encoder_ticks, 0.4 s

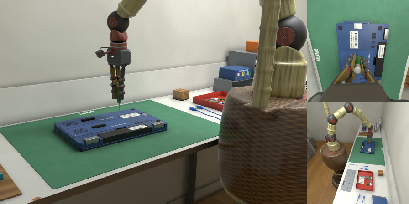R joints -30 19 35 85 0 41 119, 533 292 134, -1 0 -100, -100 -2 1, 13. Torso joints 260. Base. Camera -498 965 448, 74 -61 -27, -63 -78 2
1705,2260,2447,3020,2048,2516,3403,13,260,0,0,2048

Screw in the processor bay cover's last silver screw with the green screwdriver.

1683,2245,2430,3016,2044,2552,3190,1,260,0,0,2048
